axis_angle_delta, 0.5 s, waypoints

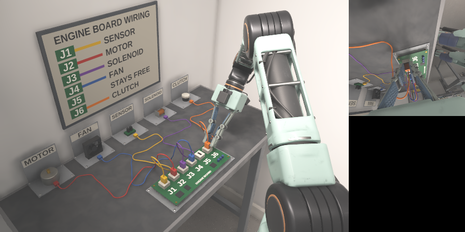R 345 -381 55, 13 56 -82, -97 23 1, 17. Camera 68 354 694, 41 -71 -57, -87 -49 -1

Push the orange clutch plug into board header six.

position: 0.0 0.0 0.1; gripper: 3.9
